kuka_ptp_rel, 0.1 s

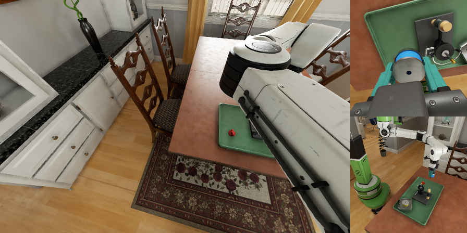R joints -7 86 91 66 -86 -88 -37, 847 -285 254, 0 1 -100, -38 -93 -1, 55. Torso joints 477. Base. Camera 515 185 631, 58 -8 -81, -13 -99 0

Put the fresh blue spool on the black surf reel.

PTP_REL {A1 1.78, A2 -0.26, A3 -0.33, A4 1.07, A5 0.37, A6 -0.28, A7 -2.83}
GRIP(45.9)
